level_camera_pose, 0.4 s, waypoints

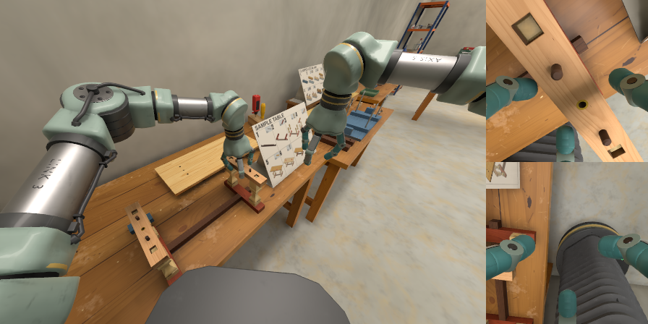R 210 288 388, 0 100 6, 34 6 -94, 62, tips 0 -39 147, 33 19 146, -33 20 147. L -12 407 456, 9 99 6, 75 -11 65, 63, tips 0 48 146, 29 -20 146, -29 -19 145. Base. Head 5 39. Camera 577, 0 64 77, 100 0 0
R553572347500600506534506406062t500500500i500500500m500500500 L497602364509599506575489565063t500500500i500500500m500500500 B500500500 E500500

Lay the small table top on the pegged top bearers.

R552572347500600507534507406062m501500499 L497600364509599507575488566065t500493500i505499501m494499501 E503500
